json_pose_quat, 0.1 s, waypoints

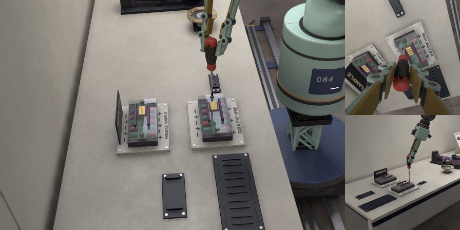R 380 -446 229, 33 -22 -92, 56 83 0, 33. Camera 1418 -556 933, -74 -1 -68, 4 100 -6
{"arm": {"position": [0.380, -0.446, 0.229], "rotation": [0.192, 0.288, 0.937, -0.057], "gripper": 0.033}}

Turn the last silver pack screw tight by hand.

{"arm": {"position": [0.380, -0.446, 0.225], "rotation": [0.191, 0.300, 0.933, -0.059], "gripper": 0.030}}
